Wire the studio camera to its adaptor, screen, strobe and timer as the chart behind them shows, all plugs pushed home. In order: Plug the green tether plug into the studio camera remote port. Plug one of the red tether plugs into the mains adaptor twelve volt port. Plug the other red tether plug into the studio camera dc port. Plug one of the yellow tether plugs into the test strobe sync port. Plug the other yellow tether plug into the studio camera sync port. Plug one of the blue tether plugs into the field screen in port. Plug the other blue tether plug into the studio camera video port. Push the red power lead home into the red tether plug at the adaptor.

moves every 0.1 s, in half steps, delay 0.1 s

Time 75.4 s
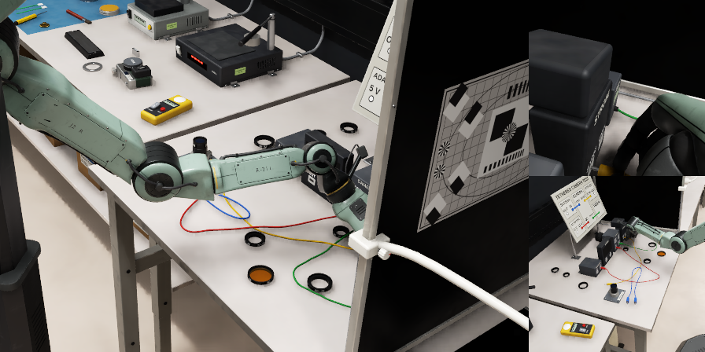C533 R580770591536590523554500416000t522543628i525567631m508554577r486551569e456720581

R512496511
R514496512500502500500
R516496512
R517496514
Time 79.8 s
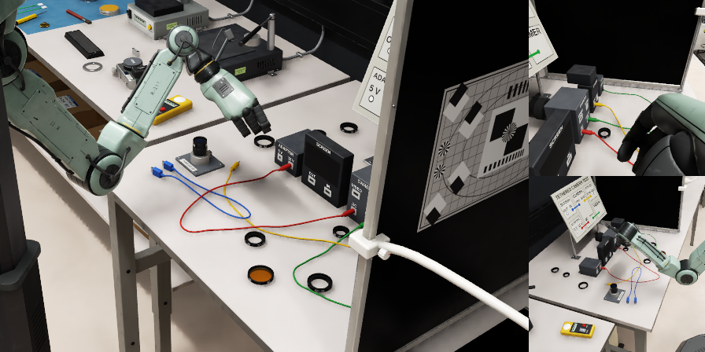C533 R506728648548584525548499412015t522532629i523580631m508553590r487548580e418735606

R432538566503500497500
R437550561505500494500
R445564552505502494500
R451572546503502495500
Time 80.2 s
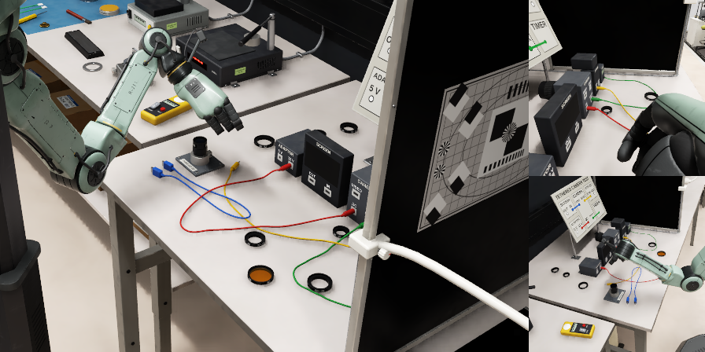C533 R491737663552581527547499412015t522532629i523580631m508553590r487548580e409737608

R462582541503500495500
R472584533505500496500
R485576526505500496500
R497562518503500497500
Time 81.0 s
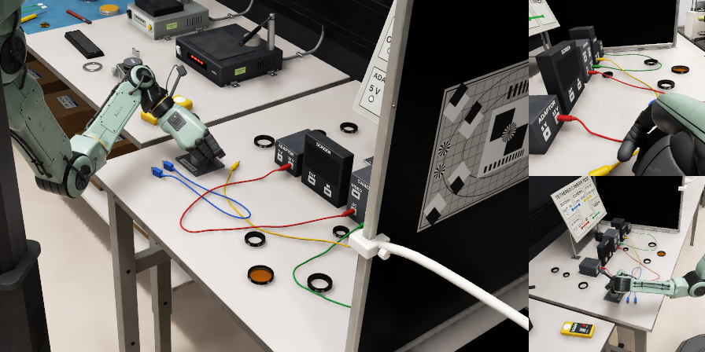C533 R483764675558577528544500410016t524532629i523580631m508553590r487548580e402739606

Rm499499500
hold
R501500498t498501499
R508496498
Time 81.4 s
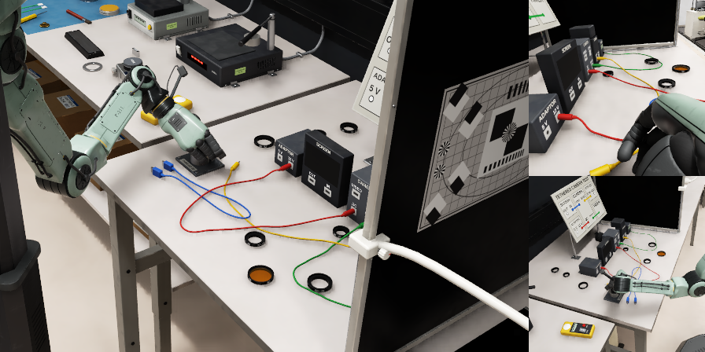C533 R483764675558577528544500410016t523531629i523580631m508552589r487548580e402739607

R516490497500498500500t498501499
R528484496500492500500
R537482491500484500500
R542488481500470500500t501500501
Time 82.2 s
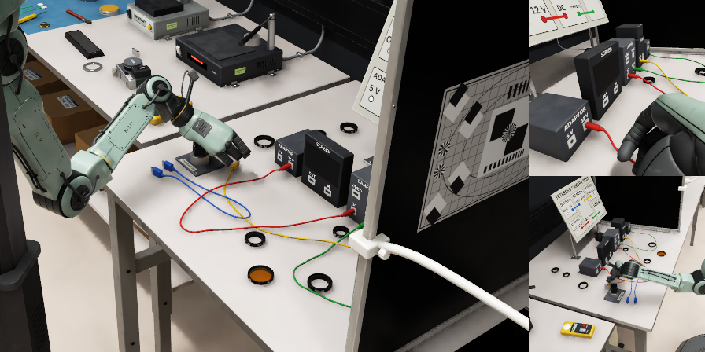C533 R495762671543578545572500431015t522532629i523580631m507552589r487548580e403744595

R504510501494454502500
R501510504493452504500
R501508504493452504500
R501510504495454504500
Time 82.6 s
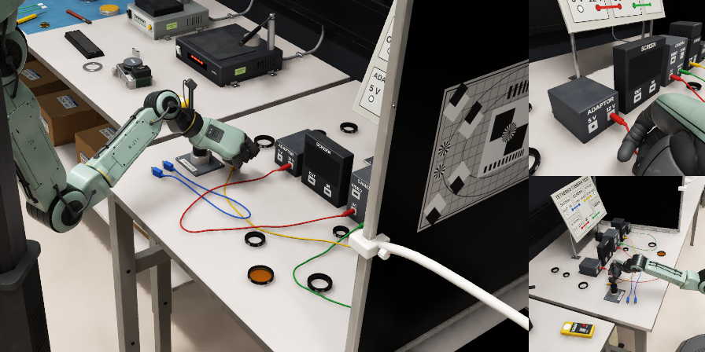C533 R495764672523582553592500461015t522532629i523580631m507552589r487548580e402746586

R504510505495454504500
R504510505493452504500
R502510506493452504500
R502510506495456504500
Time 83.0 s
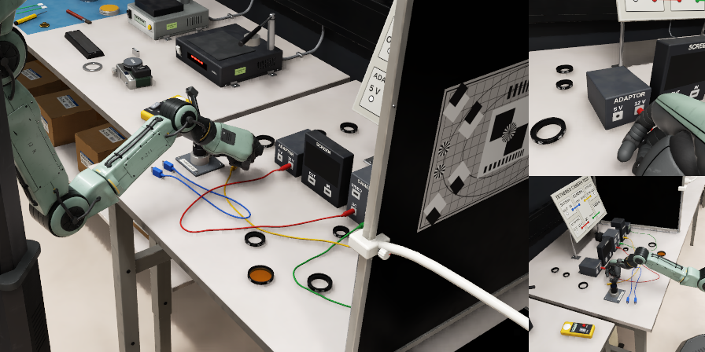C533 R495767673501585553600501496015t522532629i523580631m507552589r487548580e404747583

R502512506495460504500
R501520504497472503500
R501524502499486502500
R500528500
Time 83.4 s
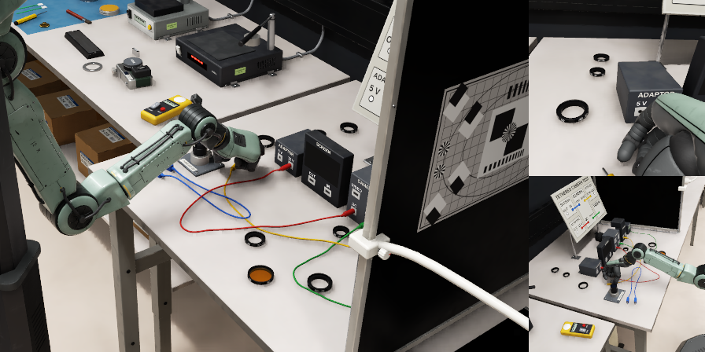C533 R494771674486586548598504521015t522532629i523580631m507552589r487548580e409745583

R500528500500498500500
R500524500
R500516500
hold
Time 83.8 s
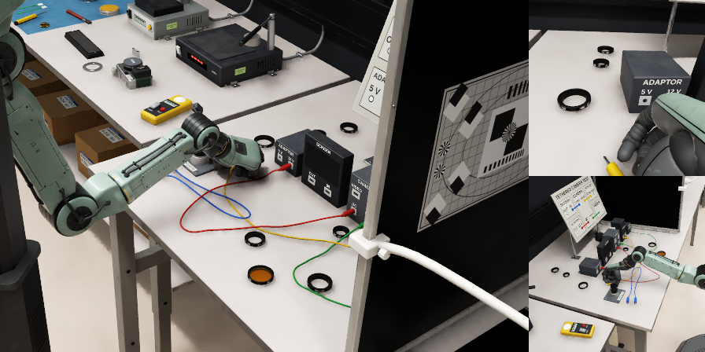C533 R494776674485586548597504523015t522532629i523580630m507552589r487548580e409746583

hold
Rt500502500i500498501
Rt500505500i500496501
Ri500495500
R498506499i500495500
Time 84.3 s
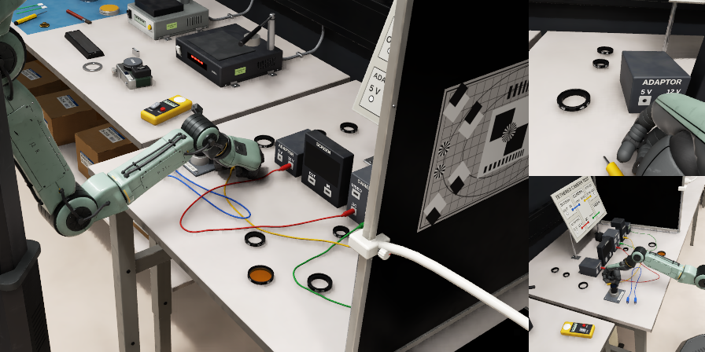C533 R494776674485586548597504523012t522534629i523579631m507552589r487548580e409746583

Ri500495500
Rt500502499i500495500
Ri500495500
Rt500503500i500495500
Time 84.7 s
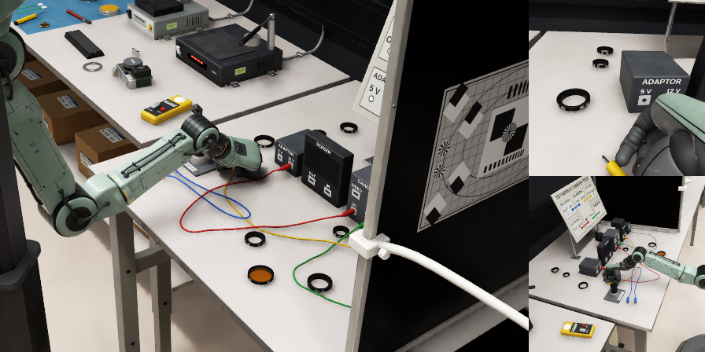C533 R494776674485586548597504523006t522538629i524573630m507552589r487548580e409746583

Ri500496500
R498504501t500499500i500501500
Rt500502499i500498499m500501499r500500499
Rt501505497i501495497m501500496r500500496
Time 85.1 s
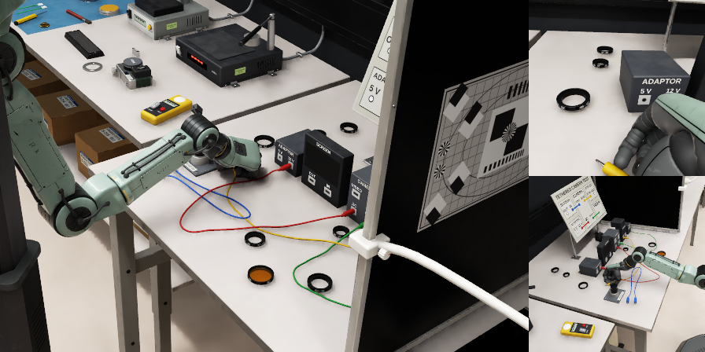C533 R494776674485586548597504523002t522540629i524569630m507552589r487548580e409746583

Rt501507497i501493497
Rm500500496r500500496
Rt500507498i501493498m500500496r500500497
Rm500500496r500500497
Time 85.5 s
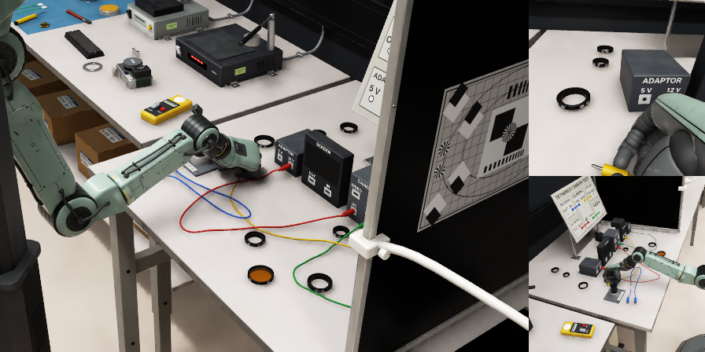C533 R494776674485587548597504523000t523542627i525567629m508552585r487549576e409746583

Rt501507498m500500496r500501497
R500502500t501508498i501493497m500500496r500501497
R500496500t501508497m500500496r500501497
R500486500500502500500r500501497
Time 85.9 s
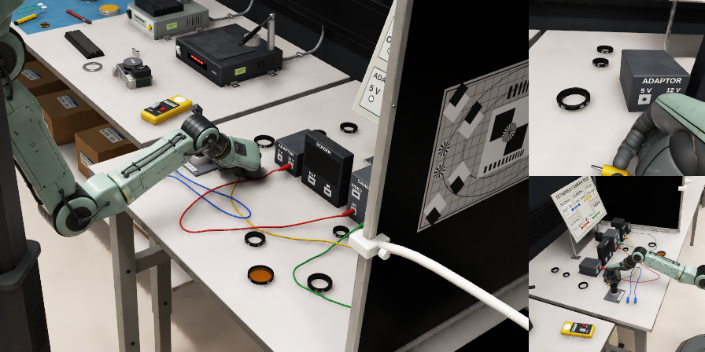C533 R494776674485586548597504523000t522542628i525567630m508552580r487549572e409746583

R502466493504506501500t501506497m500501498r500501497
R505448482509512502500t501503499i501496498m500501498r500501498
R512440463513518500500t501502499m500502499r500501499
R519438446515524500500t501503499
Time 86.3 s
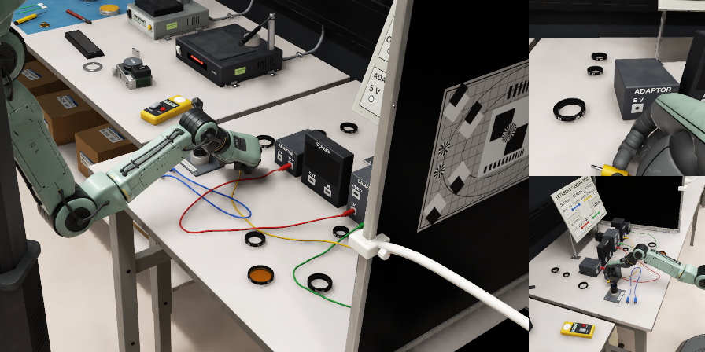C533 R495769672487585551598504518000t522543628i525567630m508553576r486551568e408746582

R527446429517528501500t501504498i501495497
R536456418517528501500t501505498i501494497
R543468414516528499500t501506497
R549474414514530498500t501507497i501493496
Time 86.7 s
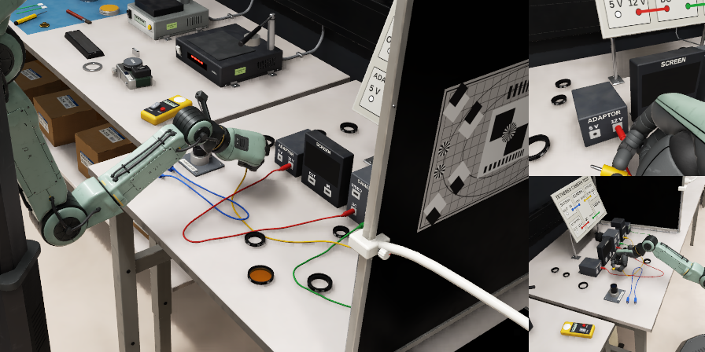C533 R503756655500577564600503496000t522542628i525566630m508554576r486551568e404748575

R552480415510530497500t501508497
R554482417505530496500t501509497i502491496
R556488416501530498500
R557488418499530498500
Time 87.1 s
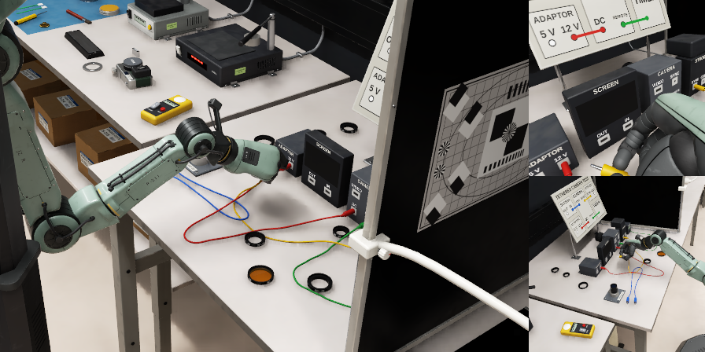C533 R513752639515572568597503476000t522543628i525566631m508554576r486551568e403748572

R559488418498530499500
R561490419494530502500
R562492423490530503500
R565496426487530504500
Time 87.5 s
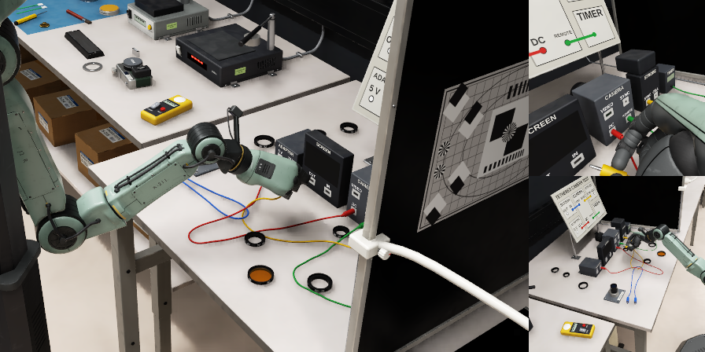C533 R527749620529573562590502455000t522543629i526566631m508554576r486551568e408747571

R571504431485530507500
R576510440484530509500
R578520455483530512500
R579528472483528513500
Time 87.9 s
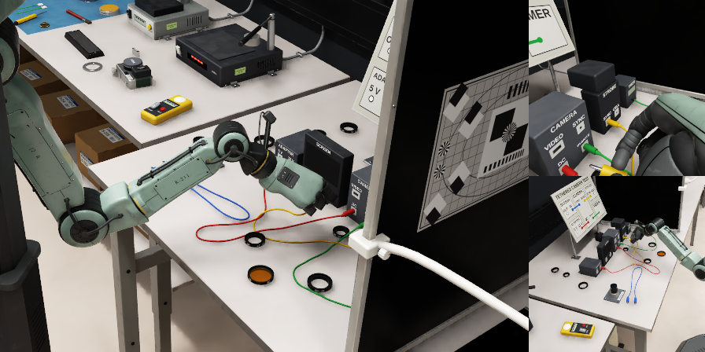C533 R545751603538581545576501435000t522543629i526566631m508554576r486551568e425742575

R571530493483526513500
R559528507486522510500
R538518514490514507500
R518508511493508504500
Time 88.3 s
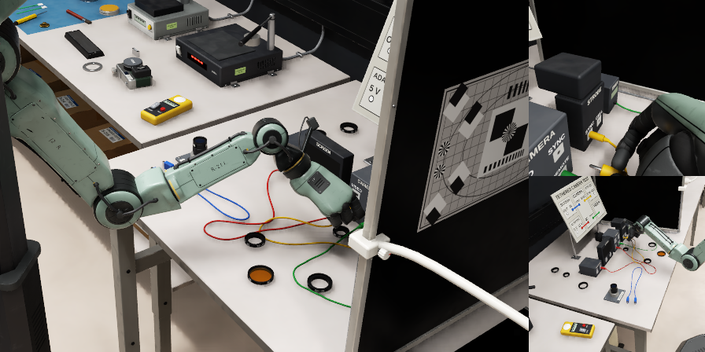C533 R560757601537588530563501422000t522543629i526566631m508554576r486551568e438734581

R506502507
R501500504t502506497i500494496
Rt502503498i500496497
hold
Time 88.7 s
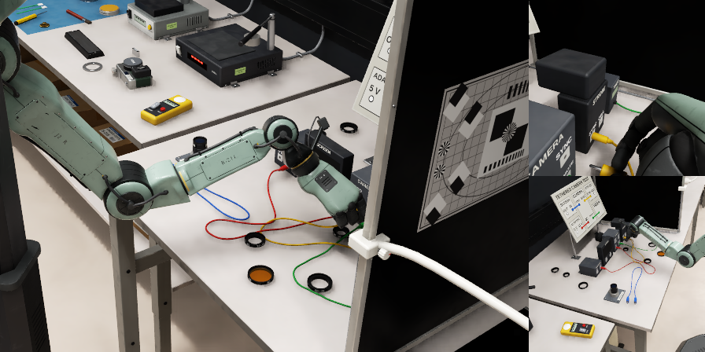C533 R561758602536589528561500421000t522543629i526566631m508554576r486551568e440732582

hold
Rt500504499
R501500502
R508500506499500502500
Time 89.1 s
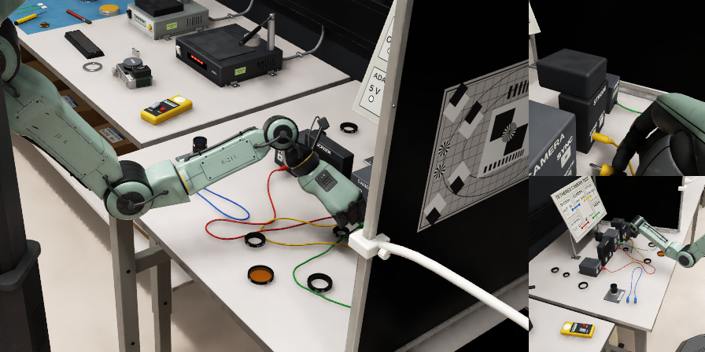C533 R561758602536589528561500421000t523542629i525566631m508554576r486551568e440732582

R514500511495502506500
R521498515494502508500
R524498516495502510500
R519498513496502507500m500499501
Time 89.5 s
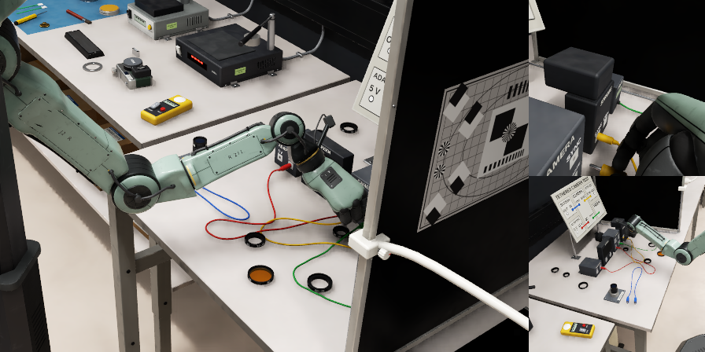C533 R565758604532591524560500420000t523542629i525566631m508554576r486551568e447727585

R512498511
R509498508
R506498507
R506500505
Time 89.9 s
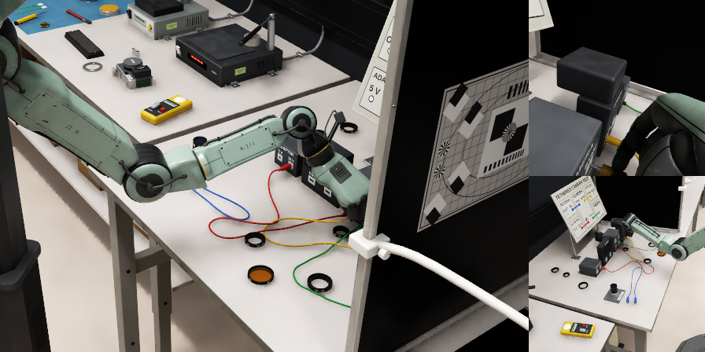C533 R567758606530593523560500420000t523542629i525566631m508553577r486551568e449724587

R506500505
hold
Rt501504498
Rt502505498i501494497m500501499
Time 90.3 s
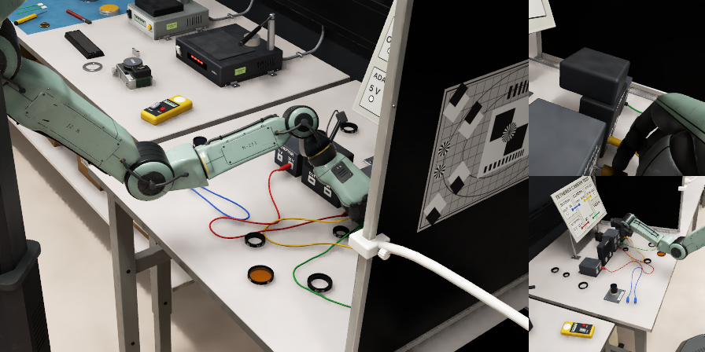C533 R568758607530593523560500420000t522542629i525566631m508553577r486551568e450724587

Rt502506497
Rt502509496i501491495
R503498503500504500500t503516492i503485491m500499501r500500501
R504498507500508500500t503521489i504480487
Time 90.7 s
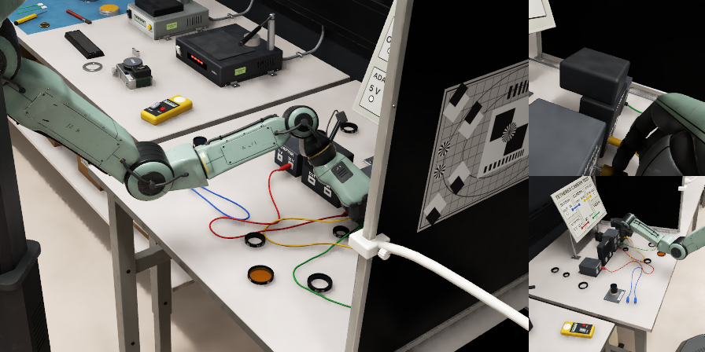C533 R568758607530592523560500420000t523542629i525566631m508554576r486551568e450724587

R509498508500510500500t504521488
R511498509500512500500t504522488i505479486m500501499r500500499
R511496509500510500500i505479485
R514496511
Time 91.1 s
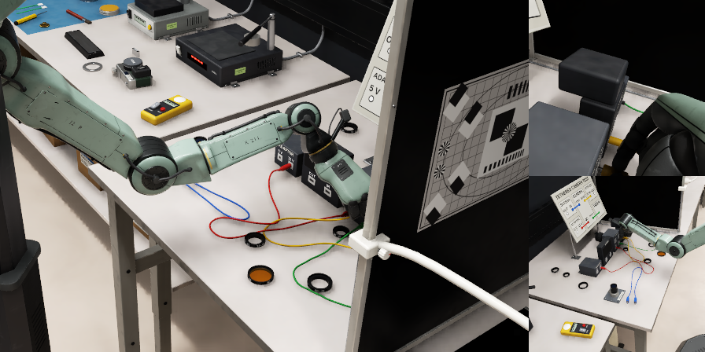C533 R569758608532593520554500416000t522543629i525566631m508554577r486551568e452721589

R519496513499502498500
R519496513
R519496513
R519496513t506521488
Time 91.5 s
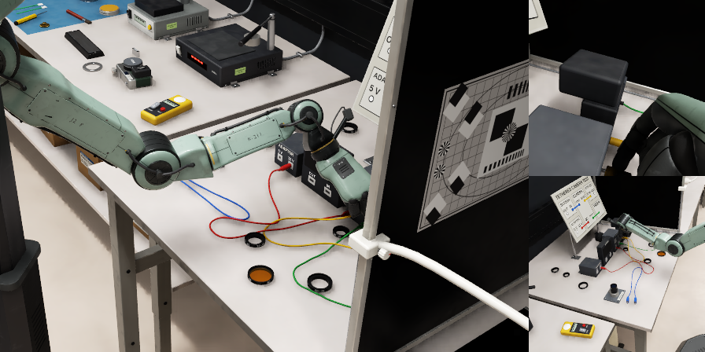C533 R570758609532593519552500414000t519544628i524567632m508554576r486551567e453719591

hold
hold
Rt507520489i505479486
R503498503500500500500t503510495i502489494
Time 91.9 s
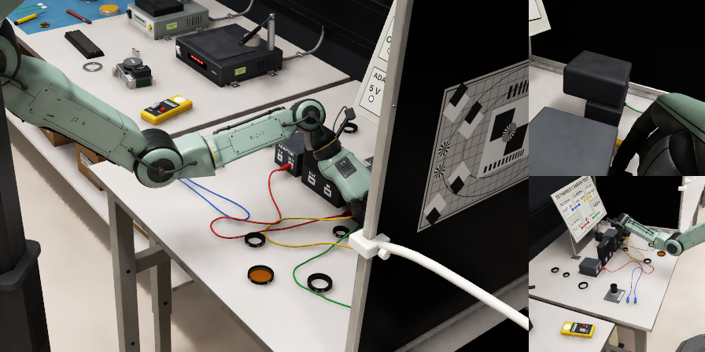C533 R571758610533593519552500414000t518544628i524567632m508554576r486551567e454718591

R500500500t500499500i500499500
R499502498i500501500
Rt500499500
R498502501t500499500i500501500
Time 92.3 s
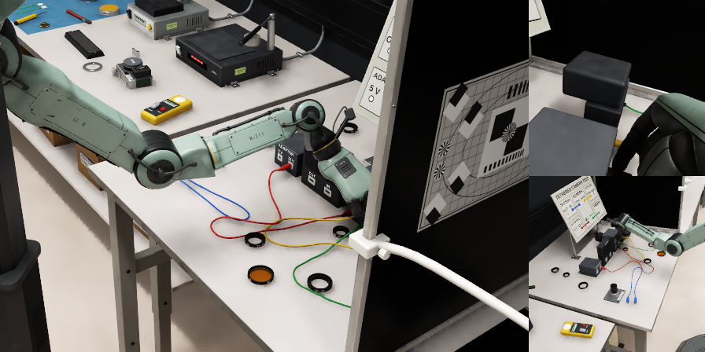C533 R571758609533592519552500414000t518543628i524568632m508554576r486551567e454719591

Rt500498500i500502500
Rt500494500i499506499m500500501r500499501
Rt502495500i499508498m500499506r500498506
Rt503497500i499505498m500498509r500497508
R498496499t503499500i500501499m500498509r500498508
